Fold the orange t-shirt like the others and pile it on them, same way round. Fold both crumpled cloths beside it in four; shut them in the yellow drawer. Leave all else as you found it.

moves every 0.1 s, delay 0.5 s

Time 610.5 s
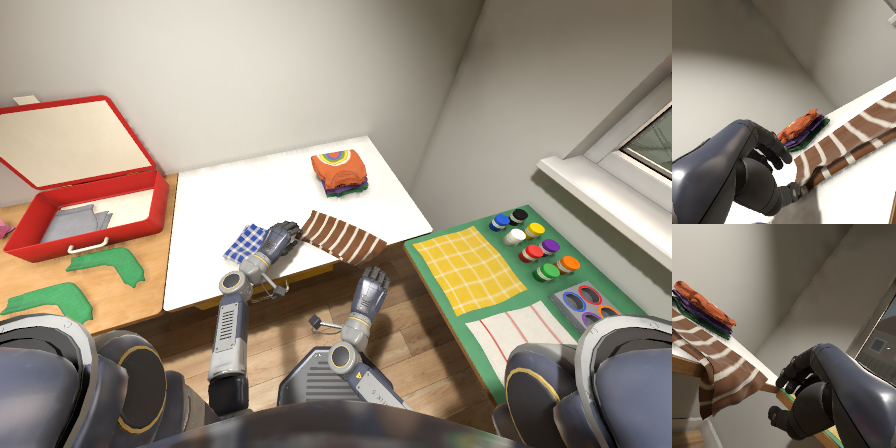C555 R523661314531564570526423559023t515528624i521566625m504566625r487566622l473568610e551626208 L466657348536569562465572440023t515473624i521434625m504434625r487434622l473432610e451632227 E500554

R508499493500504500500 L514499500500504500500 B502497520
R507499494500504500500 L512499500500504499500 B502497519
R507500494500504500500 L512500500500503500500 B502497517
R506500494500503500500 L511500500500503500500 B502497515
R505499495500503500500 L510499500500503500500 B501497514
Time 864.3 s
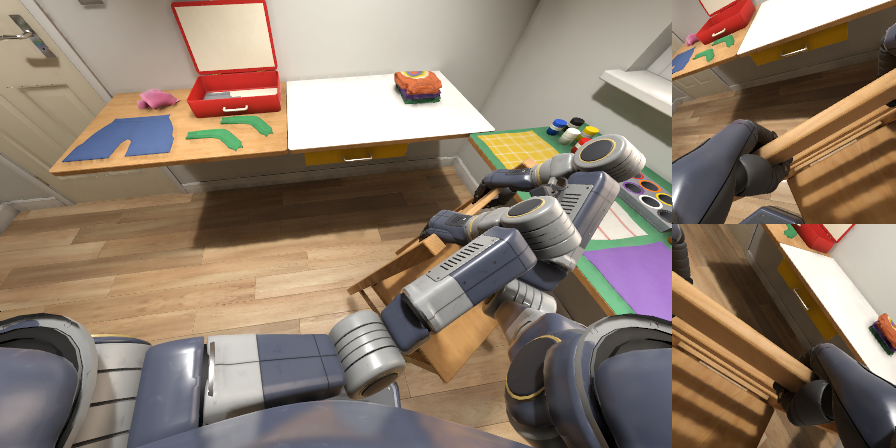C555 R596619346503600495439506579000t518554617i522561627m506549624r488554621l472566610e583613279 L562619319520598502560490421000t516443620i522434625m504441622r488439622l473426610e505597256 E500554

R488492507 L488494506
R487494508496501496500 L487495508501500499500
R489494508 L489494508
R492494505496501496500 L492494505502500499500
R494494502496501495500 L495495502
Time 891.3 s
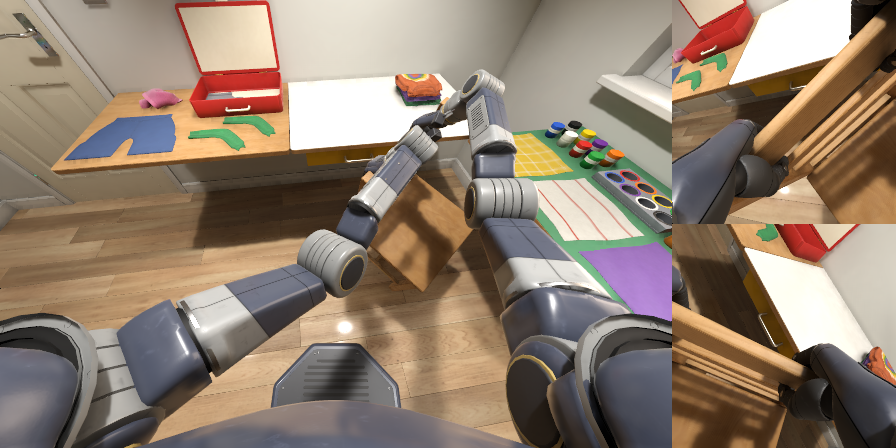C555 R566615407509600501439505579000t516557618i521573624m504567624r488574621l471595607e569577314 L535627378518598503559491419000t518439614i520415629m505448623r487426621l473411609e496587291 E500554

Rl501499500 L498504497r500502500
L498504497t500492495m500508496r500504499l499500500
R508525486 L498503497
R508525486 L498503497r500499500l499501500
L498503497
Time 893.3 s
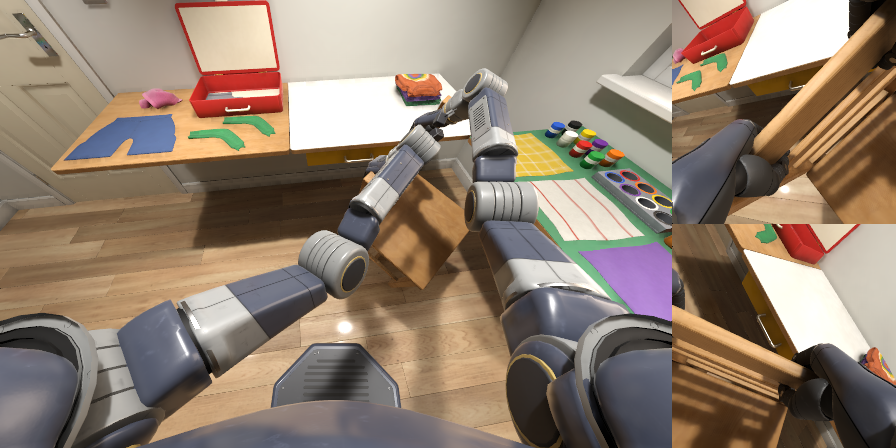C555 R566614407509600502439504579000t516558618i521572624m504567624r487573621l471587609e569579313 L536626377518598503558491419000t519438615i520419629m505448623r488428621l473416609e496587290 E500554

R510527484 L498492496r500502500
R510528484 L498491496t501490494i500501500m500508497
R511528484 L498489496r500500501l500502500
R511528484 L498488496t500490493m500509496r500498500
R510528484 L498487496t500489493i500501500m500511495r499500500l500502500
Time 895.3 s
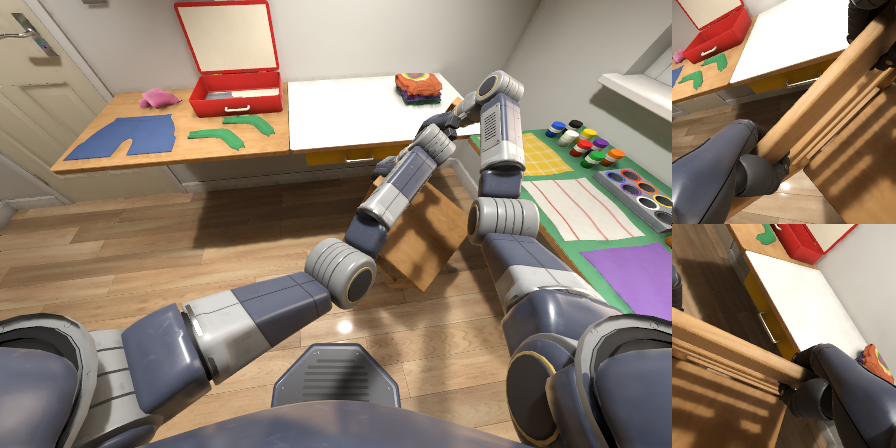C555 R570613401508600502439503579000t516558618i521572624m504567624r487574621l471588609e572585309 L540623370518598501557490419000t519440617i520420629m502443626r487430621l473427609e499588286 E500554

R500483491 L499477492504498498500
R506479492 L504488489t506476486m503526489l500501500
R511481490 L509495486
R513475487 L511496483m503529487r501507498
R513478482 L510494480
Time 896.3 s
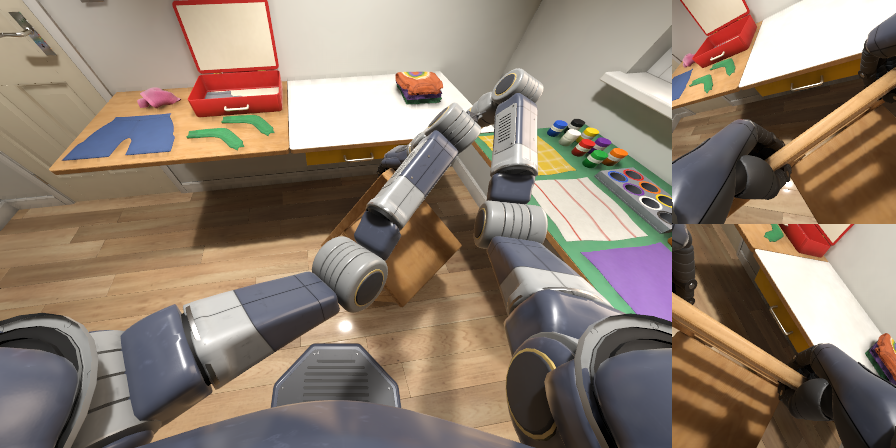C555 R576612391505600492439509579000t517558618i521572624m504567624r487574621l472586609e575587305 L543611363517599501558491419007t516448620i520420629m502431631r488425622l472427609e501584281 E500554

R511487485 L506493483
R511486485 L506493482e500504495
R511487485 L506493482e500504495
R511489484 L506493482
R512489484 L506493482
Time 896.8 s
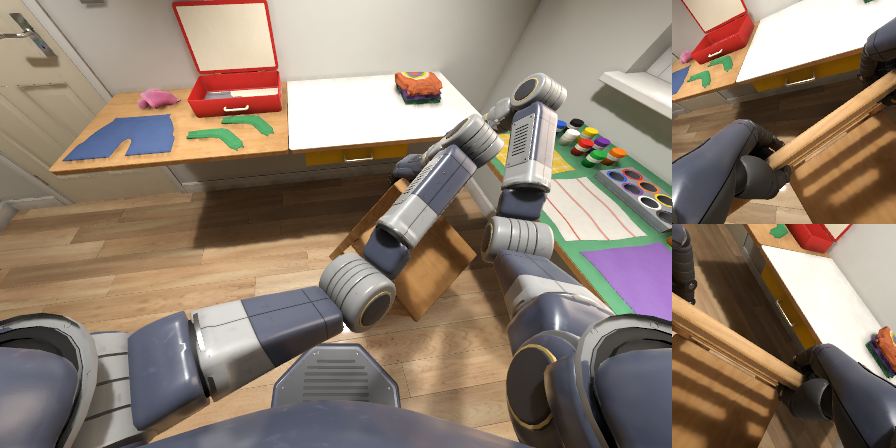C555 R581612381506599491439511578000t517557619i521571624m504566624r487573621l472586609e580593301 L549610354519598501558490419008t514449620i520420629m500432630r487426622l472427609e504587276 E500554

R511489484 L505493482
R511489484 L505493482
R511489485 L505493483
R511489485 L505493483
R511489485 L505493482
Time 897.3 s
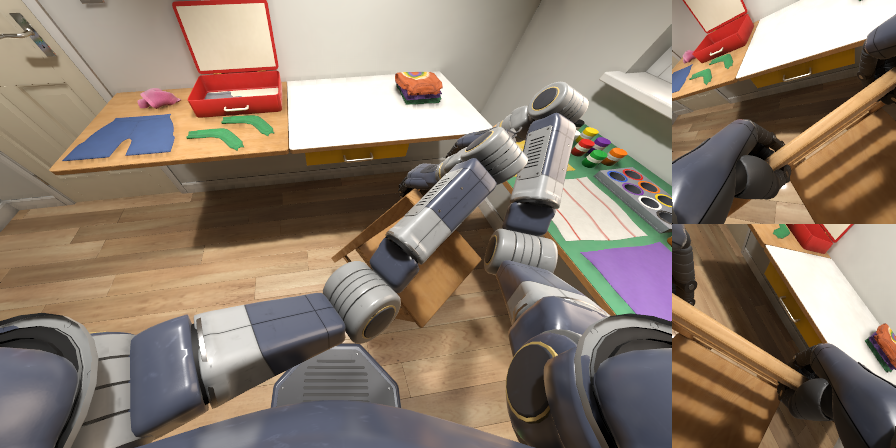C555 R587612374506600492439510578000t517557619i521572624m504566624r487573621l472586609e582597296 L554611346518598502558491419008t514449620i520420629m500432631r487425622l472427609e505588273 E500554

R511489484 L505494482
R512490484 L505494482
R512490485 L505494482
R511490485 L505495482
R511490485 L505495482
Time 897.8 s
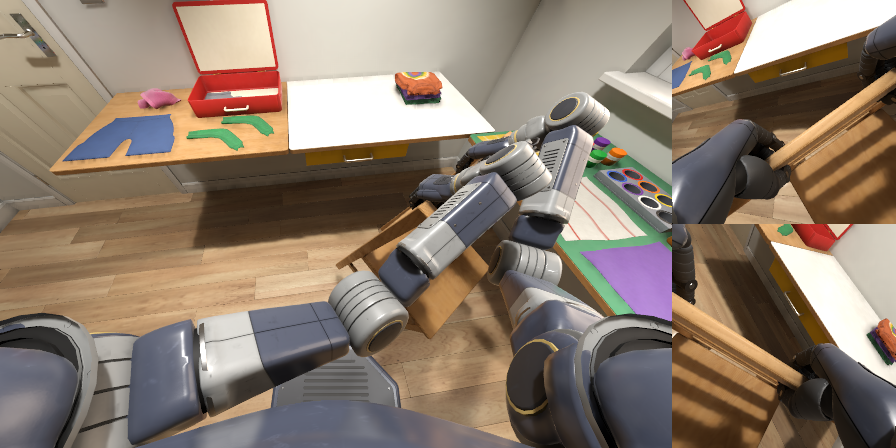C555 R592613366506599492439510578000t518557619i521572624m504566624r487573621l472586609e584601292 L560612339518598501557490419008t515449620i520420629m500432631r487425622l472427609e507587269 E500554

R511490485 L505495482
R511490485 L505495482
R511490486 L504495483
R507489491 L501494489
R503488497 L497493494
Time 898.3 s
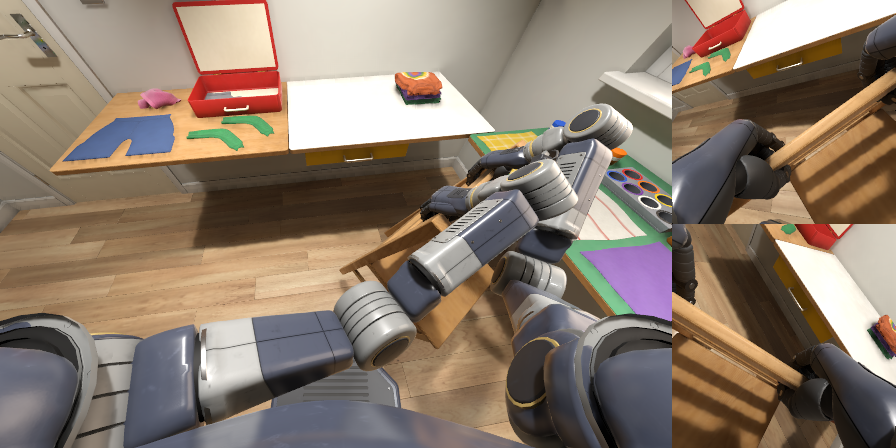C555 R598615358506599492439510578000t518557619i521572624m504566624r487573621l472586609e586605288 L565613331518598502557491419008t515449620i520420629m500432631r487425622l472427609e509587265 E500554

hold
hold
R504487497 L497492495
R508488493 L501492491
R511489490 L503492489
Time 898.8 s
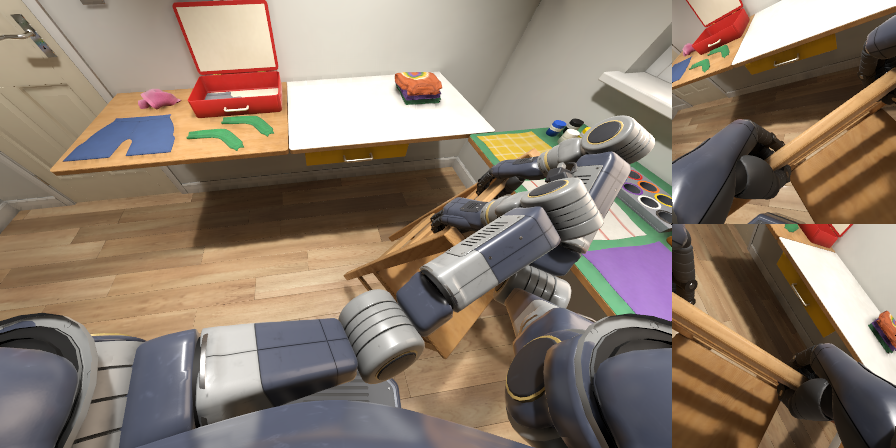C555 R602616351506599492439510578000t518557619i521572624m504566624r487573621l472586609e587607284 L570615324518598502557491419008t515449620i520420629m500432631r487425622l472427609e510586262 E500554

R511489490 L503492489
R510489491 L502492490
R510488491 L502492491
R510488491 L502491491
R510488491 L502491491
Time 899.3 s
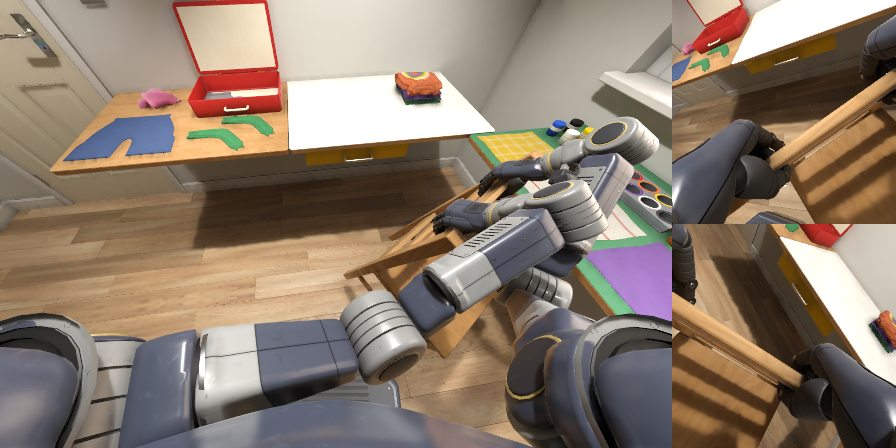C555 R604616350506599492438510578000t518558618i521572624m504566624r487573621l472586609e588607283 L571615323518598502558491419007t515448620i520420629m500431631r487425622l472427609e511585261 E500554

R510489491 L501491491
R510489491 L501491492
R507489494 L498490494
hold
hold
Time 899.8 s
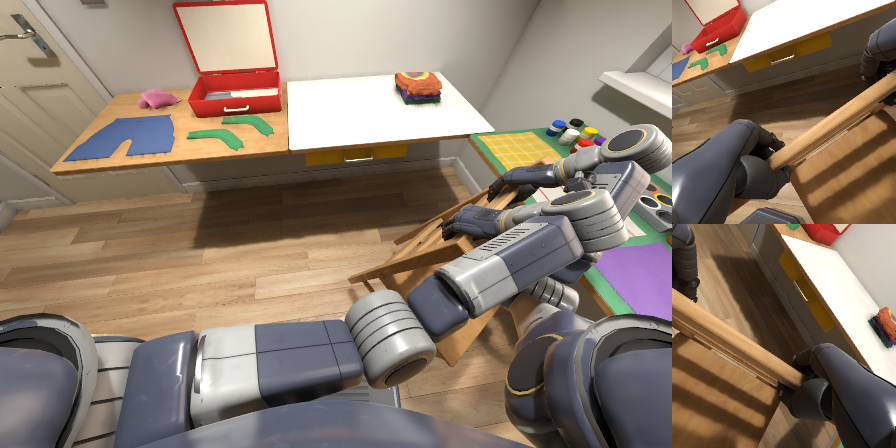C555 R609617345506599491439510578000t518557619i521572624m504566624r487573621l472586609e590608281 L575615319518598501557490418008t515449621i520420629m500432631r487425622l472427609e512582260 E500554

hold
R502489497 L494491497
R502491495 L494491494
R502492494 L494491493
R501492494 L494491493
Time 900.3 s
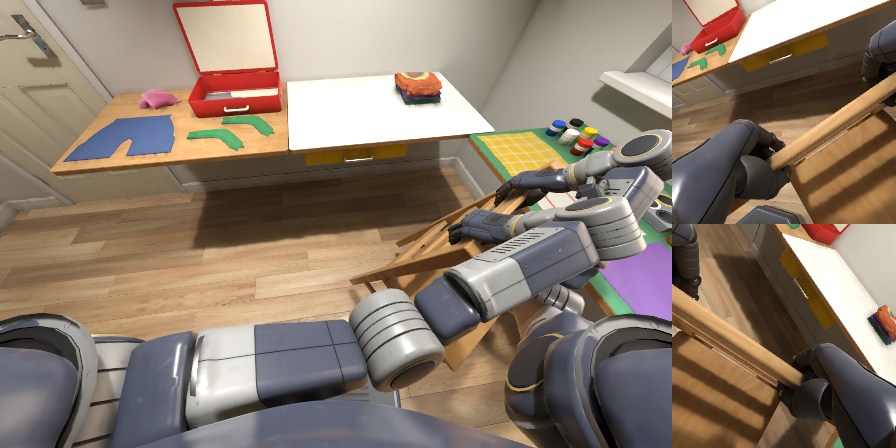C555 R612617342506599492439510578000t518557618i521572624m504566624r487573621l472586609e591608279 L578615316518598501556490418008t515449621i520420629m500432631r487425622l472427609e513579260 E500554

R501492494 L494491493
R501492494 L494490493
R502491496
hold
hold
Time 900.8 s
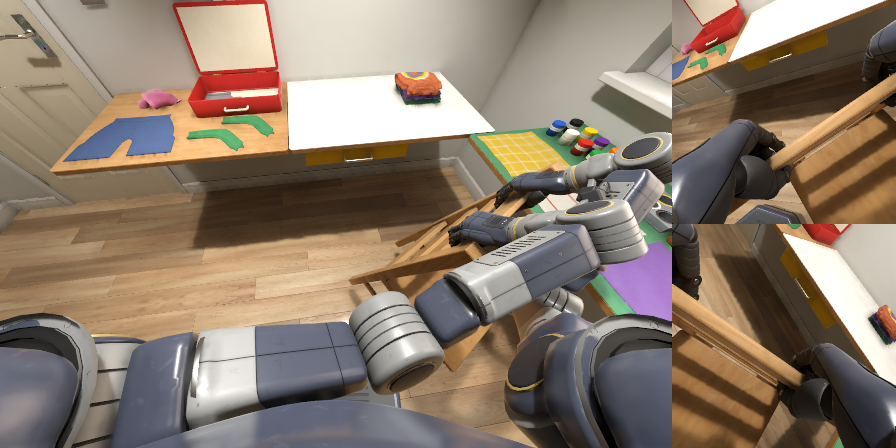C555 R612618341506600492439510578000t518558618i521572624m504566624r487573621l472586609e590609279 L578615315518598501557491418008t515449621i520420629m500432631r487425622l472427609e513580259 E500554

L494489499
R502499499t501514491i499487497m500494498r500496499l500499500 L494494499t504481490m503518493r501504499
R501501499t500505497i500495499m500498499r500499500 L494497499t501493497m502507498r500501500
R501502499t500499500i500501500m500501500r500501500l500501500 L494500498t500501500i500499500m500499500r500499500l500499500
R501504500t500497500i500503500m500502500r500503500l500503500 L495503499t500502500i500498500m499499500r500498500l500497500
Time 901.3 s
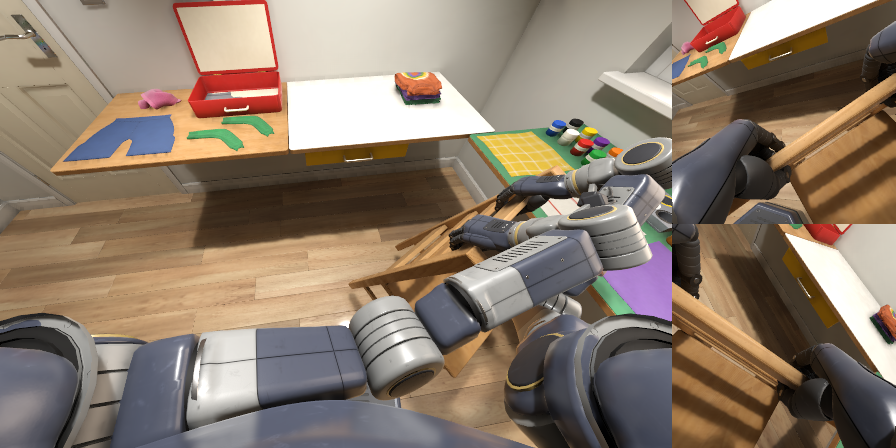C555 R612618339506599492438510578000t518558618i521572624m504566624r487573621l472586609e590610278 L578616313517598500556490418008t514449621i520420629m500432631r487425622l472427609e513581258 E500554

R499506501t500496500i500503500m500503500r500504500l500504500 L494506501t500502500i500496500m499498499r500497500l500496500
R493507506t500495501i500503500m500504500r500504500l500504499 L490509506t500502500m500498499r500496500l500495500
R487506513t498473505i500513501m500513501r500511500l500509496 L486511512t500525501i500488498m501489495r500489500l500489500
R480504522t498464506i500522501m500519501r500517500l500514494 L480512521t501540502i501484497m503475494r501487500l500486499
R476503529t497456505i500525500m500524501r500521500 L474513527t501550500i501483496m502475494r501480500l500483497e488524512
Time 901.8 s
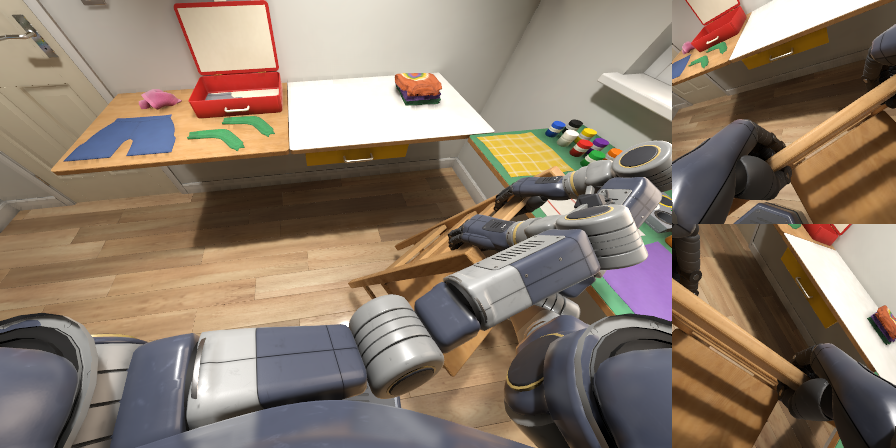C555 R612619340506600493439509579000t519557618i521572624m504566624r487573621l472585610e590611278 L578616314518598501557490418010t514450621i520420629m501430631r487424622l472427609e514580259 E500554

R473503532t498463502m500524500r500521500l500509495 L472513530t501535501i501487497m503478498r501480499l500484494
R474503532t499470500m500519500 L473513530t500522499m502486500l500489495
R476503529t500479497i500504499 L476513527i500496499m501492501l500492496
R478503526501500500500t500488498r500502500l499503498 L478512524t500504499m500497500
R479504525 L479512523502499501500
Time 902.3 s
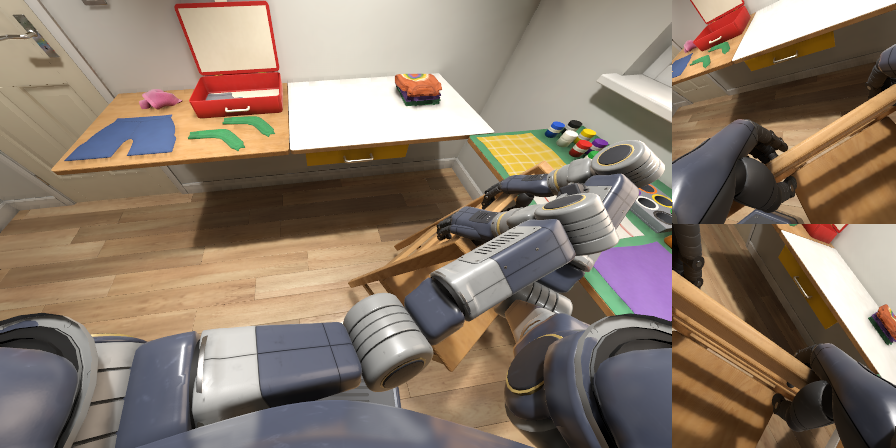C555 R608622347506600493440509579034t517535623i521587626m504580625r487585622l472595607e589611281 L573617322519598503559491419045t515473624i520409628m501417627r487413622l472414609e512585262 E500554

R480504525502500501500 L480513523i500499500
R480504524t500499500 L481513522502499501500
R481505523 L481513521
R481505523 L482513520502499502500
R482505522501500501500 L482513519
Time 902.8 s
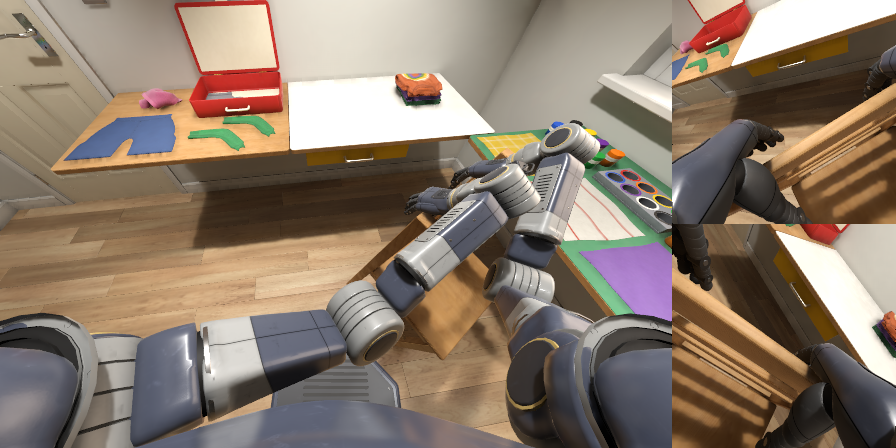C555 R595625364506600493440509579096t515490624i521606624m504606626r487606622l473601604e584608288 L560619339520598503558490419096t515511623i521395624m504393626r488393621l472398603e507592269 E500554

R483505521l500502499 L483513518502499501500
R484506519l500503499 L483513518502499501500
R486505517502501500500l499503498 L484512516
R487503516l499503498 L486510515
R489503514502501501500 L488509513502499501500
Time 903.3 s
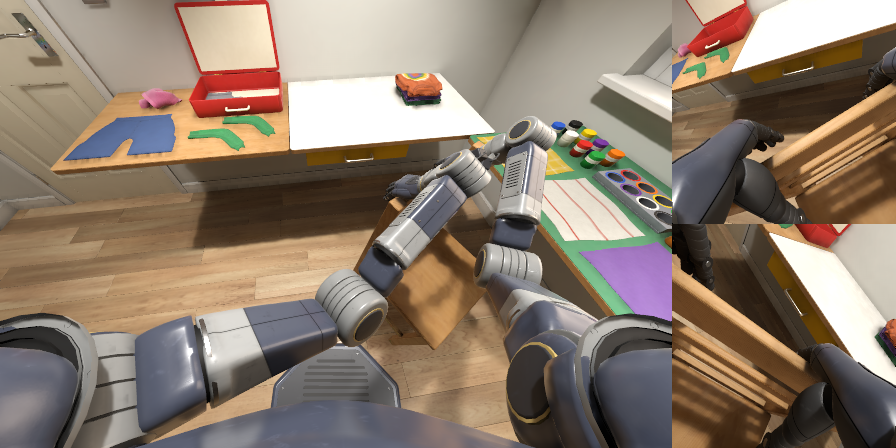C555 R585628378505600494440508579096t515488623i521606624m504606626r487607622l473601604e580604295 L549623354519598504558492419096t515512623i521396625m504393625r488393621l472396602e503594275 E500554

R490502513l499503498 L489507512
R491501511l499503498 L489507510501500502500e493500510
R492501510 L490506509e493499510
R494502508501501501500 L490506507
R495499506l499500500 L491502506501499501500l499499500
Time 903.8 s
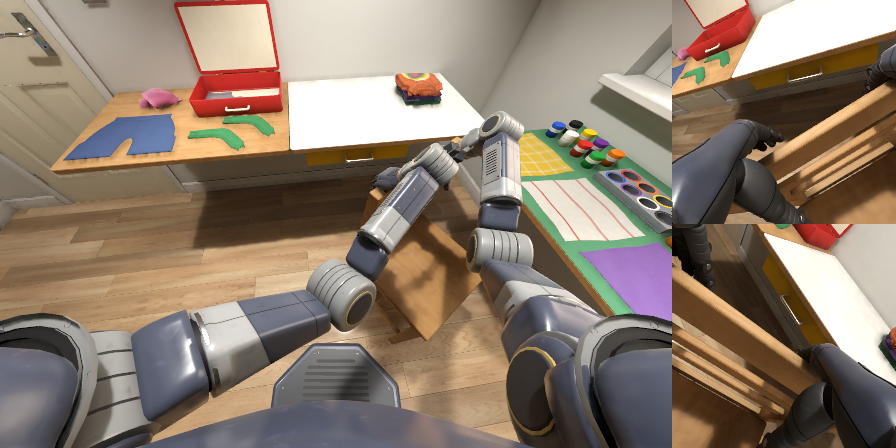C555 R576631389504600495439507579096t515488623i521606624m504606626r487607622l473603603e575598301 L541627364519598506559493419096t515512623i521396625m504393625r488393621l472396602e499595280 E500554

R495491506501501501500 L492493505
R495480507i500497501l499499501 L494483504
R497467506501501501500i499495502 L495473503
R495458505i500499501l499500500 L496466502
R496457502l500499500 L497462501
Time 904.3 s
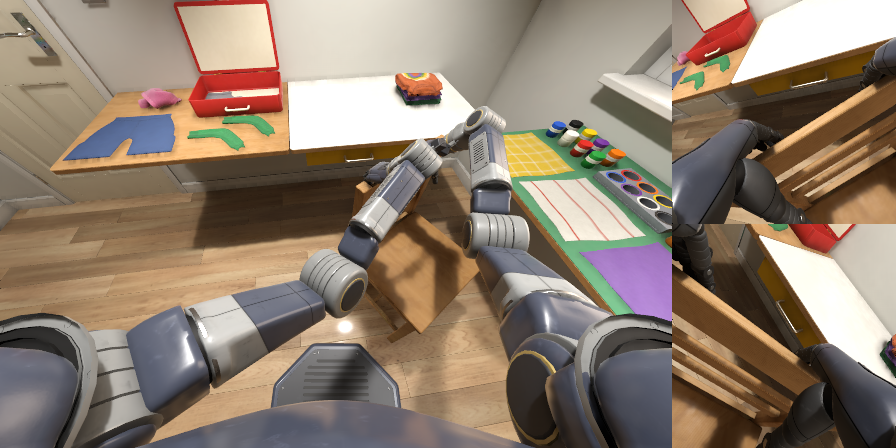C555 R569632398504600496439505579096t515488623i521607624m504606626r487607622l472607601e572592306 L535629373517598507558495419096t515512623i521396625m504393625r488393621l473396602e496594284 E500554

R497458499 L498461499
R499457497 L499459496
R500459495 L500459494
R500474495 L500474496
R499491497 L499491498
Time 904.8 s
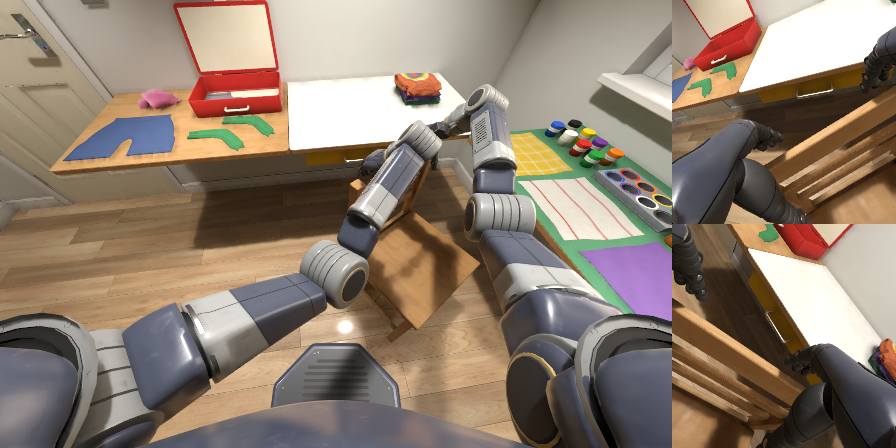C555 R566619402503600497439504579096t515488623i521605624m504606626r487607622l471605602e570583311 L533618376517598508559496419096t515512623i521396625m504393625r488393621l472395602e496590288 E500554

hold
hold
hold
hold
R499499497 L499499498
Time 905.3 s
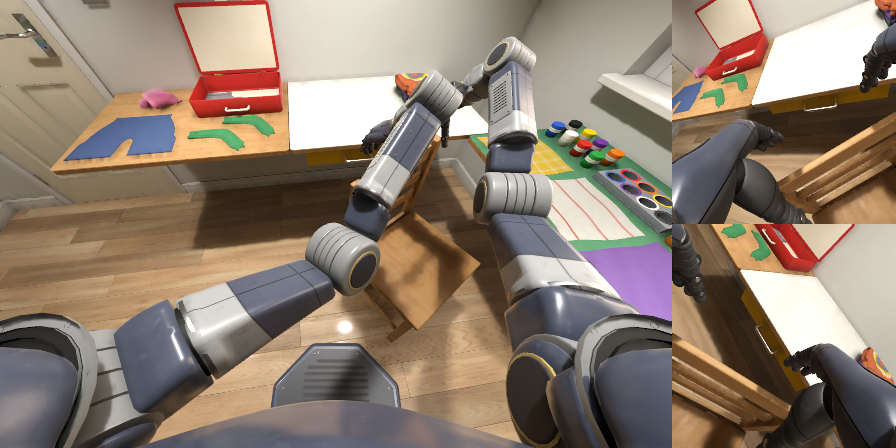C555 R566599402502600498439503579096t515488623i521604625m504606626r487607622l472604602e571574314 L533599375517598508559496419096t515512623i521396625m504393625r488393621l472395602e499580289 E500554

R499499497 L499499498
L499499498
hold
hold
R498498489 L483498495e493514500
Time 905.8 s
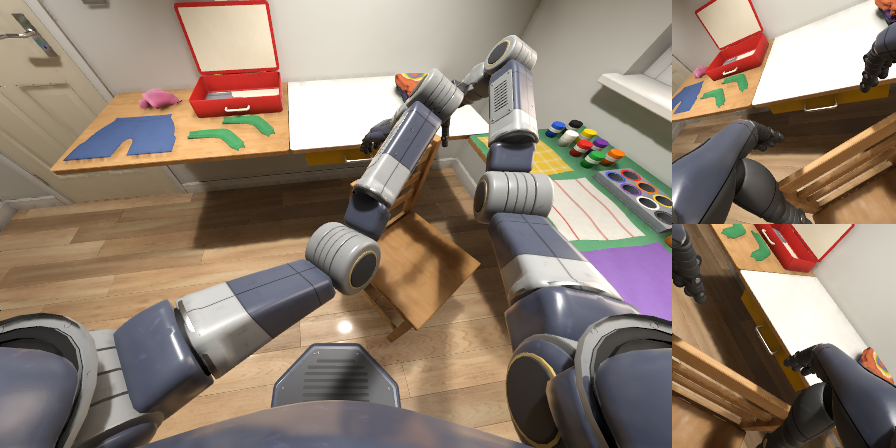C555 R566599402502600497439504579096t515488623i521604625m504606626r487607622l472604602e571573313 L533599375517598508559496419096t515512623i521396625m504393625r488393621l472395602e499580289 E500554

R498497479 L467498491
R498497476e508524490 L461498489
R497497476 L462497489
R498498476 L463498489
R498498477 L462499489
R498497477 L462499490
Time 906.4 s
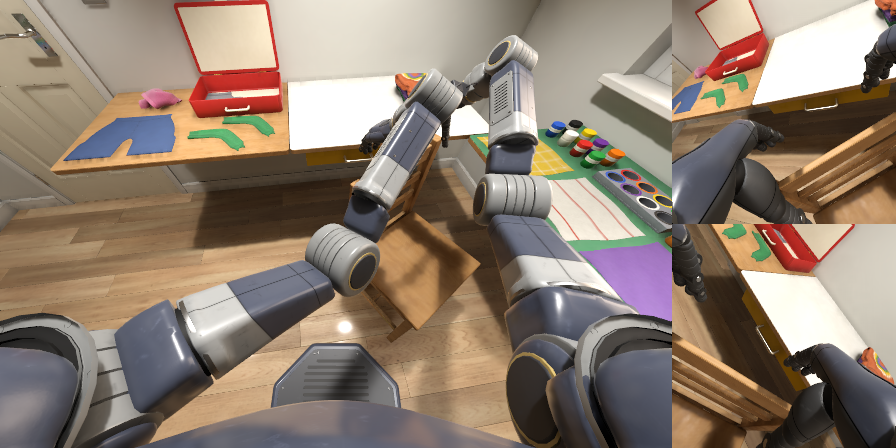C555 R566599400502600497439504579096t515488623i521604625m504606626r487607622l472604602e571576312 L530598374516598508559497419096t515512623i521396625m504393625r488393621l472395602e498583289 E500554

R498497477 L462498490
R498498477 L462498490
R497498477 L463498490
R497497477 L463498490
R498497477 L463498490
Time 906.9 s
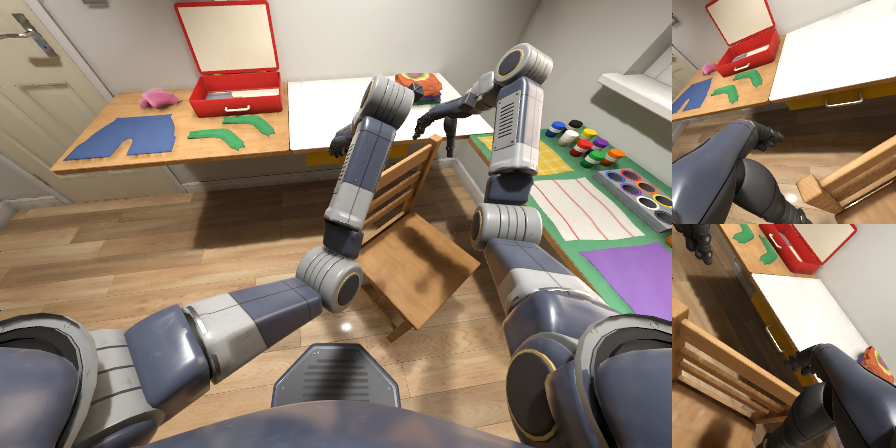C555 R565598387502600498439503580096t515488623i521604625m504606626r487607622l472604602e575589307 L510597369517598508559496419096t515512623i521396625m504393625r488393621l472395602e493596286 E500554

R498498477 L462498490
R498498477 L462498489e486508504
R498497477 L462498489e485507505
R498497477 L463498490
R498498477e507507491 L463498490
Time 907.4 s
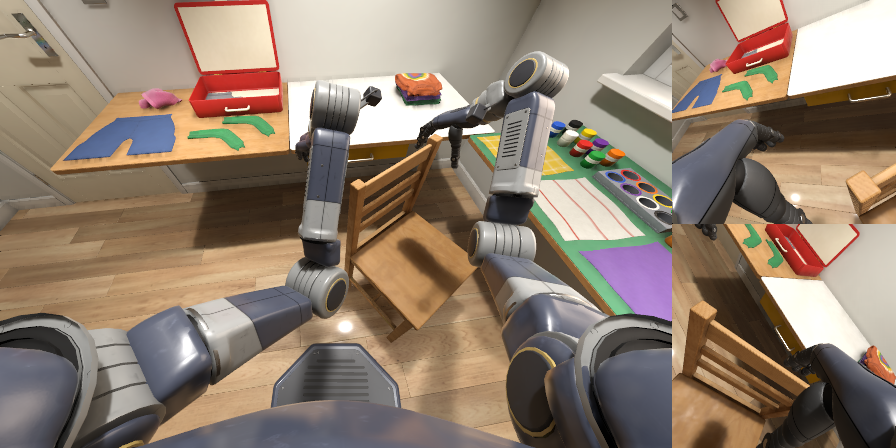C555 R565597375502600498439503579096t515488623i521604625m504606626r487607622l472604602e576597302 L490597364517598508559496419096t515512623i521396625m504393625r488393621l472395602e488603286 E500554

R498498478e512506489 L463498490
R498498477e513505489 L463498490
R498497478e512504489 L465498490
R498498486e507502494 L478499493
L492499497
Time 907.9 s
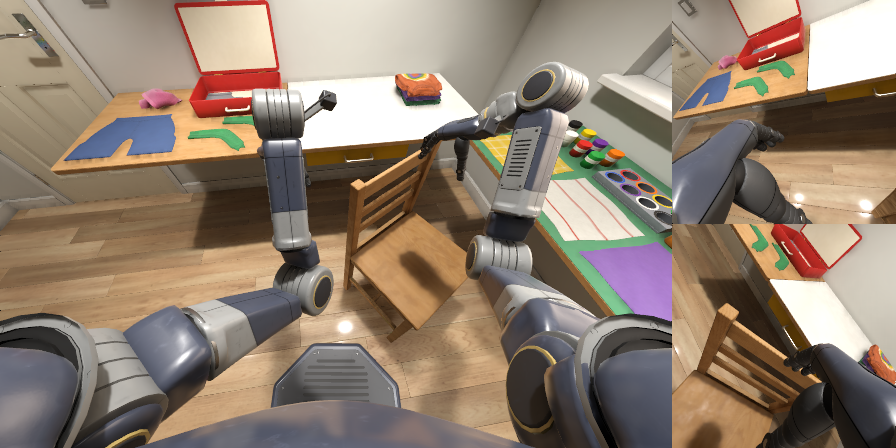C555 R564596363502600498439503580096t515488623i521604625m504606626r487607622l472604602e576603298 L469596359517598508559497419096t515512623i521396625m504393625r488393621l472395602e481607288 E500554

hold
R500499500
hold
hold
hold
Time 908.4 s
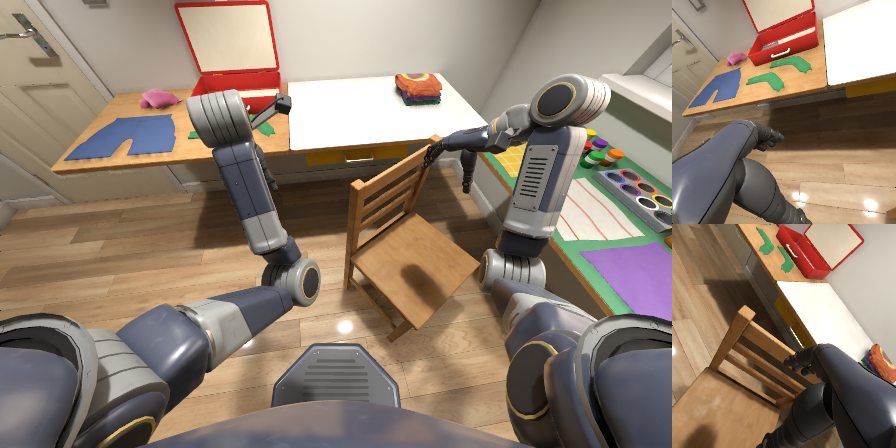C555 R564595353503600498439503580096t515488623i521604625m504606626r487607622l472604602e582606292 L452595354517598508559496419096t515512623i521396625m504393625r488393621l472395602e475609291 E500554

R500499500 L500500500
hold
hold
hold
hold
hold
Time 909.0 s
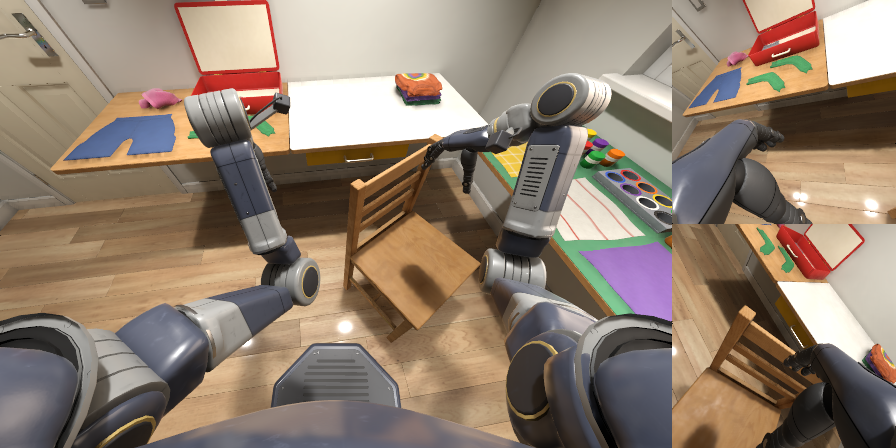C555 R564595353502600497439504579096t515488623i521604625m504606626r487607622l472604602e582605293 L452595354517598508559496419096t515512623i521396625m504393625r488393621l472395602e475608291 E500554

hold
hold
hold
hold
hold
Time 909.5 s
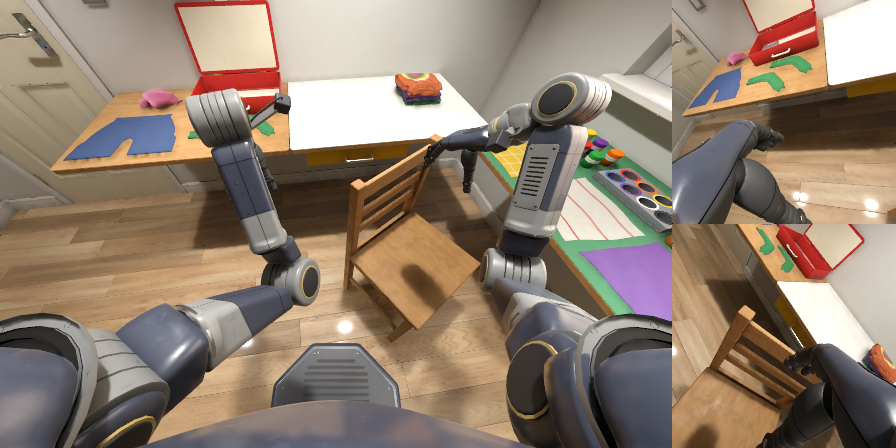C555 R564595353502600497439504579096t515488623i521604625m504606626r487607622l472604602e582605293 L452595354517598508559496419096t515512623i521396625m504393625r488393621l472395602e475608291 E500554

hold
hold
hold
hold
hold
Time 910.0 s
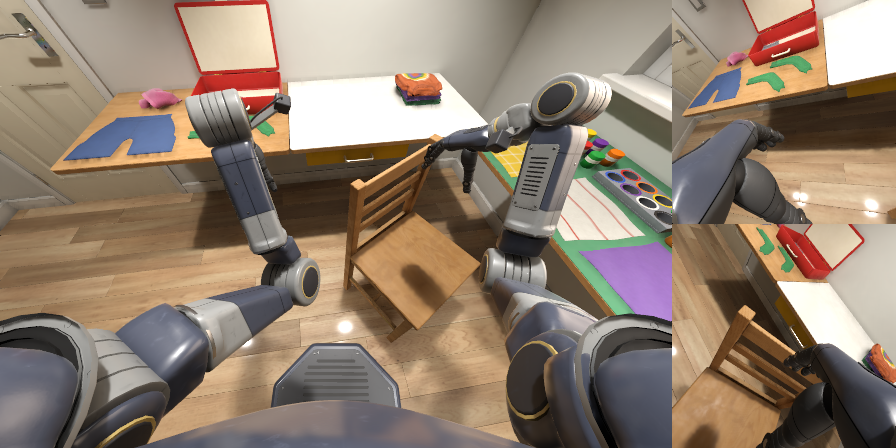C555 R564595353502600497439504579096t515488623i521604625m504606626r487607622l472604602e582605293 L452595354517598508559496419096t515512623i521396625m504393625r488393621l472395602e475608291 E500554

done
